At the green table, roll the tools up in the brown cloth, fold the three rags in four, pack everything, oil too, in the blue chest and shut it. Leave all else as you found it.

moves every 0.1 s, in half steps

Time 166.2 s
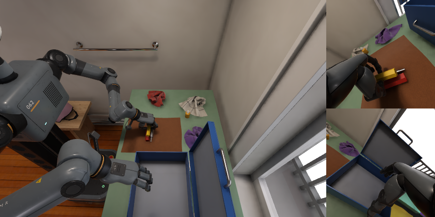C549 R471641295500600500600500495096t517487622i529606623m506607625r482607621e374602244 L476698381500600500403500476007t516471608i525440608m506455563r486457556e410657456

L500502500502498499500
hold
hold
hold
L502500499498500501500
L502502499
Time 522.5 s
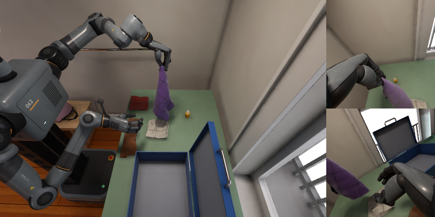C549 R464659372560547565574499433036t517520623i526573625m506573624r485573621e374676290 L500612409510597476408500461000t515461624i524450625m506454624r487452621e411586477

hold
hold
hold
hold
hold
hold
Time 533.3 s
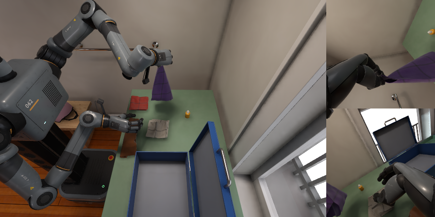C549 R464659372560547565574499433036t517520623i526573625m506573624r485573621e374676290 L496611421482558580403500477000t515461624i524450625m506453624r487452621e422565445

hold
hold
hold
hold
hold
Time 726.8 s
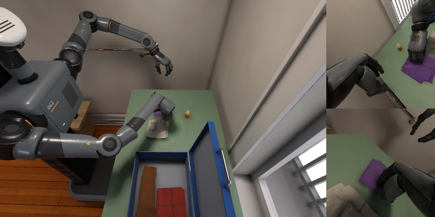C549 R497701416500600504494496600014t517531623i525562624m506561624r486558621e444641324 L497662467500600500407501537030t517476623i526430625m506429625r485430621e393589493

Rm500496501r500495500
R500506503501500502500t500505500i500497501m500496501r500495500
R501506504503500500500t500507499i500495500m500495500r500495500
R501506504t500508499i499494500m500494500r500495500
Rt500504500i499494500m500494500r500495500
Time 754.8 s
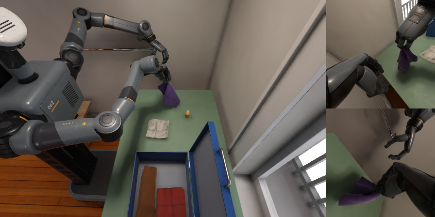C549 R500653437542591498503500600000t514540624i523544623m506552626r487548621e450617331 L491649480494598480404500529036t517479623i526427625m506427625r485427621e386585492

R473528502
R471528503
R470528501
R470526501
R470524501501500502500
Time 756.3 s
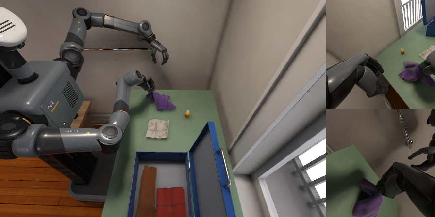C549 R475674439539592499503500600000t514540624i523544623m506552626r487548621e448631327 L491649480494598480404500529036t517479623i526427625m506427625r485427621e386585492

R468520503499500506500
R471518503499500506500
R476516502
R480512501500500503500
R486508499
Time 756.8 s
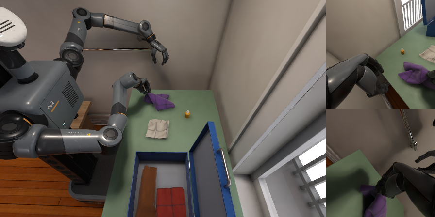C549 R468679440535594499504500600000t514540624i523544623m506552626r487548621e446635327 L491649480494598480404500529036t517479623i526427625m506427625r485427621e386585492

R492504499500500503500
R496502498
hold
R500500500
hold
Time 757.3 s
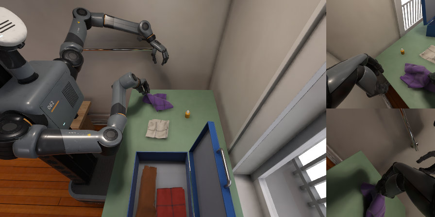C549 R466679440534594498504500600000t514540624i523544623m506552626r487548621e446635327 L491649480494598480404500529036t517479623i526427625m506427625r485427621e386585492

hold
hold
R502496499
R504492499
R510488500501500502500
R514482498e507482499
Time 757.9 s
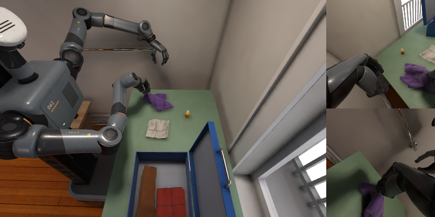C549 R468677440533594499504500600000t514540624i523544623m506552626r487548621e446635327 L491649480494598480404500529036t517479623i526427625m506427625r485427621e386585492

R522476498500500503500
R524470498501502504500
R526464497501502504500
R529458494499504506500
R533452493501506507500
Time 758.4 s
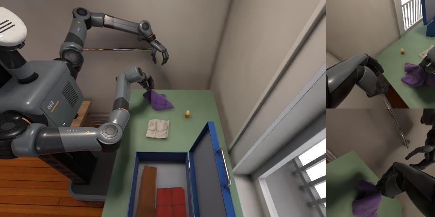C549 R475668439529596498506500600000t514540624i523544623m506552626r487548621e448629327 L491649480494598480404500529036t517479623i526427625m506427625r485427621e386585492

R536446493501508507500
R533446493501508507500
R529446491501508507500
R525444490501512507500
R525442487501516507500
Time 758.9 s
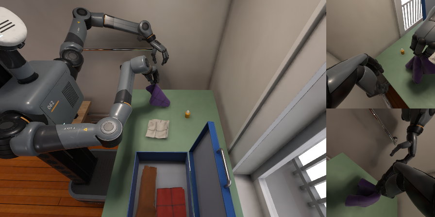C549 R483653436522597497515500599000t514540624i523544623m506552626r487548621e450622328 L491649480494598480404500529036t517479623i526427625m506427625r485427621e386585492

R523442484502518509500
R522440479502520509500
R522442476502524509500
R521442475502528509500 L499500498497500500500
R518444472502530509500 L500500497494500502500
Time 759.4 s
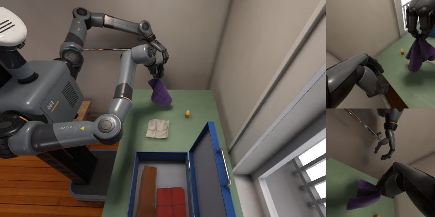C549 R488638431513599495537500593000t514540624i523545623m506552626r487548621e451615327 L491650479494597478404500529036t517479623i526427625m506427625r485427621e386585492

R515446472504528507500e507468489 L502502499493498504500
R514450473502528506500e503472485 L505502496490498503500
R513452471502528506500 L503502495487498503500
R510456474502526506500 L505502493484496503500
R510460474503526503500 L504504492481496505500
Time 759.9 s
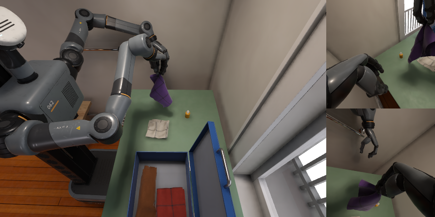C549 R492625423506600496559500581000t513540624i523545623m506552626r487548621e452609324 L492650478491594467404500526036t517479623i526427625m506427625r485427621e388586493

R510462474503524503500 L505504491478496505500
R510464474503524503500 L507506489477496506500
R508464472501524502500 L508506488477494506500
R508464472501526502500 L507506486475494505500
R507466471503526503500 L507504486475494505500
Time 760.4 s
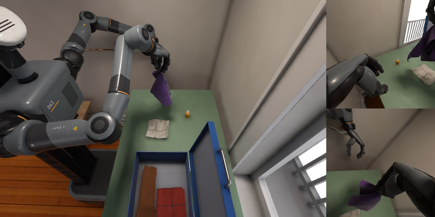C549 R494615416503600497576499565000t513540624i523545623m506552626r487548621e453605321 L493651474488584446402500522036t517479623i526427625m506427625r485427621e391589494

R507466471503526503500 L507506486475496505500
R508466470501524502500 L508506485475496505500
R507468471501524502500 L507508484475494505500
R506470469501526502500 L507506484475494505500
R504472468501526502500 L507508481475494505500
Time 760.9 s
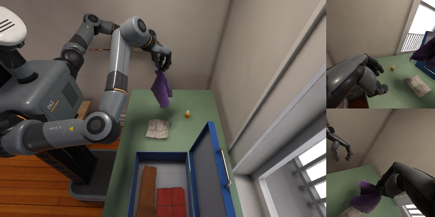C549 R496607408501600499589499545000t513540624i523545623m506552626r487548621e453601319 L496652469488569428401500517036t517479623i526427625m506427625r485427621e395593494

R503474469501526502500 L509506482474494503500
R504476471501526502500 L510508481474494503500
R504480473500522500500 L506520476474494506500
R506506508500498500500 L505504506500500500500
hold
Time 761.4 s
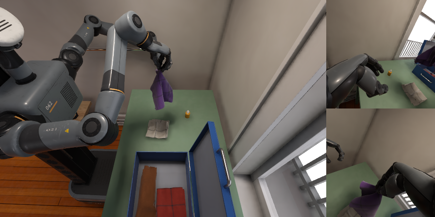C549 R495603403501600501594499534000t513540624i523545623m506552626r487548621e453599317 L497650467490562422401503514036t517479623i526427625m506427625r485427621e396595494

hold
hold
hold
hold
R502500506
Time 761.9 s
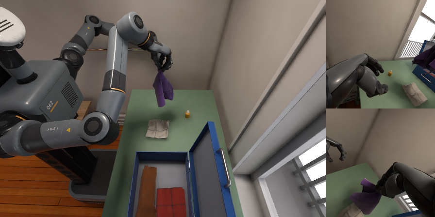C549 R496603404501600501594499534000t513540624i523545623m506552626r487548621e453599317 L497650468491562422401503514036t517479623i526427625m506427625r485427621e396595494

hold
R501502504 L501504504
hold
hold
hold
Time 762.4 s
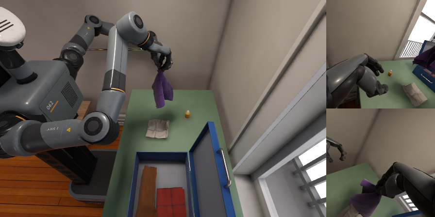C549 R496603404501600501594499534000t513540624i523545623m506552626r487548621e453599318 L497650468490562422401503514036t517479623i526427625m506427625r485427621e396595494

hold
hold
hold
hold
hold
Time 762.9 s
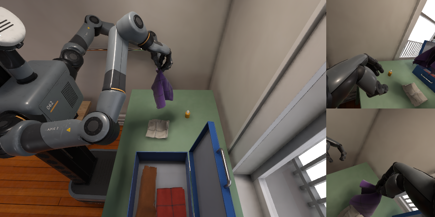C549 R496603404501600501594499534000t513540624i523545623m506552626r487548621e453599318 L497650468490562422401503514036t517479623i526427625m506427625r485427621e396595494

hold
hold
hold
hold
hold
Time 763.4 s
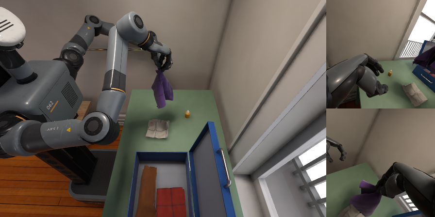C549 R496603404501600501594499534000t513540624i523545623m506552626r487548621e453599318 L497650468490562422401503514036t517479623i526427625m506427625r485427621e396595494

hold
hold
hold
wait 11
R503500503 L501502502
R503500500498502501500 L503498500
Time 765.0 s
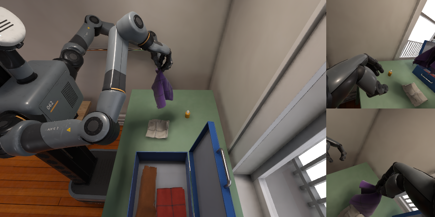C549 R496603404501600501594499534000t513540624i523545623m506552626r487548621e453599318 L497650468490562422401502514036t517479623i526427625m506427625r485427621e396595494

R503498497 L502492496501500502500
R501498492500504500500 L502484490503500500500
R500496487500506500500 L503478485504500499500
R498494486500508500500 L502476480
R500494487500508500500 L504480476503498500500
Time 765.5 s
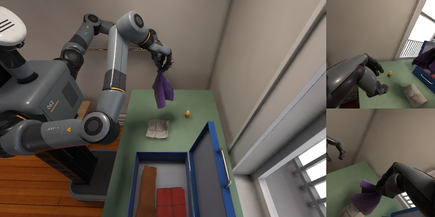C549 R496603402500600500595500530000t513540624i523545623m506552626r487548621e453599317 L498646465490563423401502514036t517479623i526427625m506427625r485427621e395593494

R501494489500506500500 L505488472
R501496489498506501500 L506494464498498501500
R501496489498508501500 L507500455497498503500
R501494489500508500500 L508502450494496502500
R500494490500506500500 L508504447490494503500
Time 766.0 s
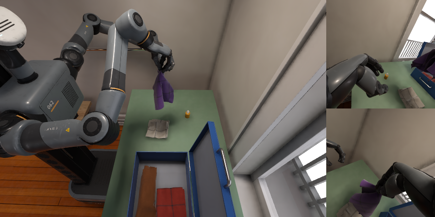C549 R497601399500600500597500523000t513540624i523545623m506552626r487548621e452598316 L500644455491562422401500511036t517479623i526427625m506427625r485427621e395593494

R500494490500506500500 L508506450488494502500
R501494489500506500500 L507506452488494502500
R501496489500506500500e499486493 L506506461488494502500
R500496490500506500500e498482488 L506506466486496502500
R500496490500506500500e498484488 L505506472484496500500
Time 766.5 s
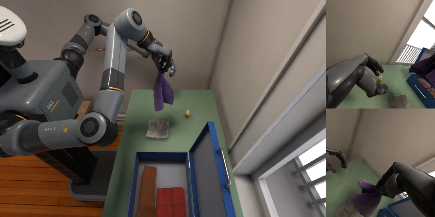C549 R497600396500600500598500518000t513540624i523545623m506552626r487548621e452596314 L502646443494552415400499507036t517479623i526427625m506427625r485427621e397594494

R501496492500506500500e498484491 L506508476487496500500
R499496493 L506510479486496502500
R499498496500502500500 L507512481483496501500
L507512484482496500500
L504512483482496500500
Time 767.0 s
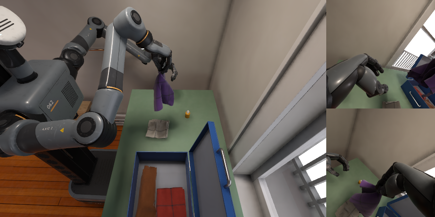C549 R497600395500600500599500515000t513540624i523545623m506552626r487548621e452594312 L504648437497539408400500503036t517479623i526427625m506427625r485427621e400598494

L504514486480496501500
L504514486480496501500
L506514485479498499500
L506514485479498499500
L506514485482496500500
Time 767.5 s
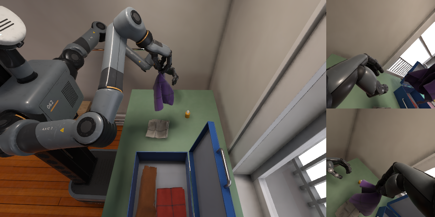C549 R497600395500600500599500515000t513540624i523545623m506552626r487548621e452594313 L506651433500521402400500500036t517479623i526427625m506427625r485427621e403605494

L504514486482496500500
R499498498 L504514486480498501500
L504514486480498501500
L504512486482496500500
L505512488482496500500
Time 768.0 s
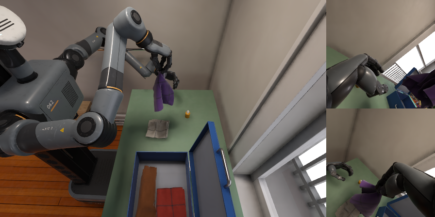C549 R497600395500600500599500515000t513540624i523545623m506552626r487548621e452594312 L507654429503503400400499497036t517479623i526427625m506427625r485427621e405612494

L504512486480496498500
L504512486480496498500
L503512487483498498500
L503512487483498498500
L504510489484498500500e512522493
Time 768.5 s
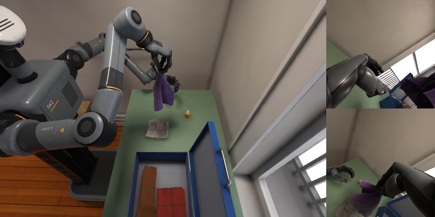C549 R497599395500600500599500515000t513540624i523545623m506552626r487548621e452594312 L508657426505486401400500495036t517479623i526427625m506427625r485427621e408620492

L502510490484498500500e512518493
L501508492486498499500
L502506493489498499500
R500500500 L502504493492498499500
L502504496493498501500
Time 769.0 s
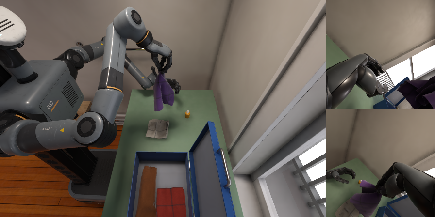C549 R497599395500600500599500515000t513540624i523545623m506552626r487548621e452594313 L509658424507475403400500493036t517479623i526427625m506427625r485427621e410625490

hold
L499502498497500500500
hold
hold
L500500500
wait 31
L502498499
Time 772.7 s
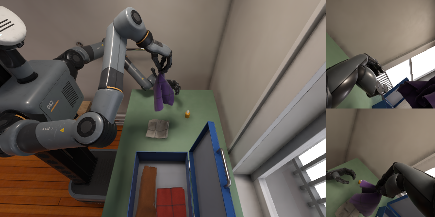C549 R497600395500600500599500515000t513540624i523545623m506552626r487548621e452594313 L509659424507472404400500493036t517479623i526427625m506427625r485427621e410626490

R499498498500496500500 L500498497
R499496496500490500500 L500496497500502497500
R499496496500486500500 L500496497
R499496493500484500500 L501494494499502496500
R499494493500480500500 L499492493498504494500
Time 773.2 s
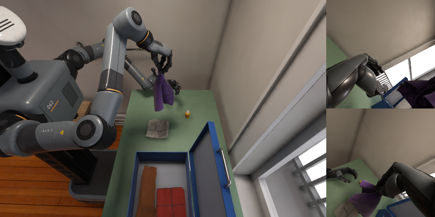C549 R497599394500600500597500524000t513540624i523545623m506552626r487548621e452595310 L509658423506472404400502494036t517479623i526427625m506427625r485427621e411627489

R499494493500476500500 L499490493499504493500
R498494491500474500500 L502492493501504494500
R498494491500474500500 L502490493501504494500
R498492491500476500500 L499490493499504493500
R498492494501476502500 L499492493499504493500
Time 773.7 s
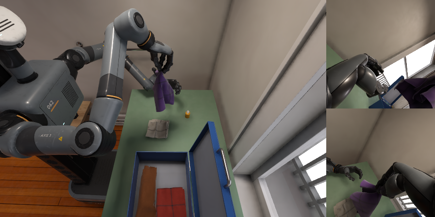C549 R496597392500600499589500545000t513540624i523545623m506552626r487548621e452596306 L509655421500471404400508498036t517479623i526427625m506427625r485427621e413628488

R498494494501474502500 L501492494499504493500
R499494493502474499500 L502490496498504494500
R499494493502474499500 L501490494499504496500
R499492493500474500500 L499490493501504494500
R498492491500474500500 L501492492499504493500
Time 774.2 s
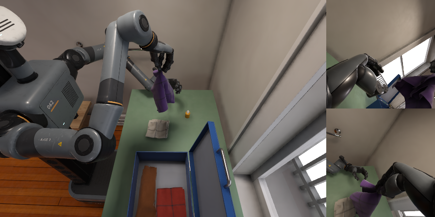C549 R496596390500600500576500565000t513540624i523545623m506552626r487548621e452598304 L509653420495471404401513501036t517479623i526427625m506427625r485427621e414628487

R498492491500476500500 L502492493499504493500
R499494493501476502500 L502492493499504493500
R498494494501474502500 L501490494498504494500
R498494494500474500500 L499490493499504496500
R498494491500474500500 L499490493501504494500
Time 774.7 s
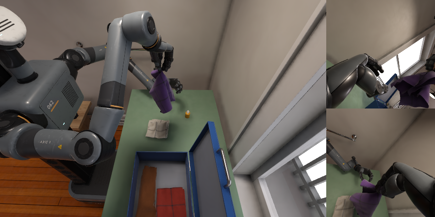C549 R495594388500600500558500581000t513540624i523545623m506552626r487548621e452599303 L509651418490470405402519505036t517479623i526427625m506427625r485427621e416630486

R498492491500474500500 L501492494499504493500
R498494491500476500500 L502492493498504494500
R498494494500478500500 L501492492498502494500
R499496496500482500500 L499492493499502496500
R499496496500486500500 L499494496499502496500
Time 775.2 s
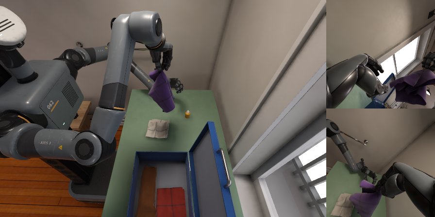C549 R495592386500600499540501592000t513540624i523545623m506552626r487548621e452599303 L509648416485470406403524507036t517479623i526427625m506427625r485427621e418631485

R499496496500490500500e498492494
R499498498500494500500e498494494
R500498500500496500500 L500498500
hold
hold
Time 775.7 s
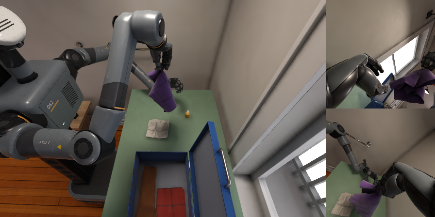C549 R495592386500600499534501594000t513540624i523545623m506552626r487548621e452598303 L509648416484470406404526508036t517479623i526427625m506427625r485427621e419631484

R499500498
hold
hold
hold
hold
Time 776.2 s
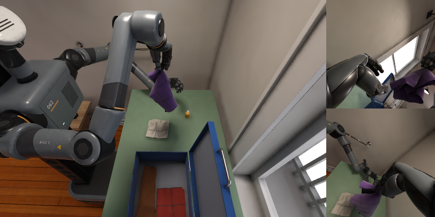C549 R495592386500600499534501594000t513540624i523545623m506552626r487548621e452598303 L509648416484470406404526508036t517479623i526427625m506427625r485427621e419631484

hold
hold
hold
hold
hold
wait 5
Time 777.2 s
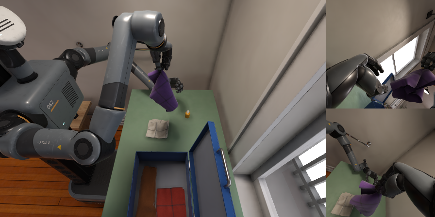C549 R495592386500600499534501594000t513540624i523545623m506552626r487548621e452599303 L509648416484470406404526508036t517479623i526427625m506427625r485427621e419631484

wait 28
R500498500500502500500
R500498500500504500500 L497500500501498502500
R501500502500506500500 L494500499501494504500
R501500502500508500500 L492500499499492506500
R500500503500510500500 L490500500498488507500
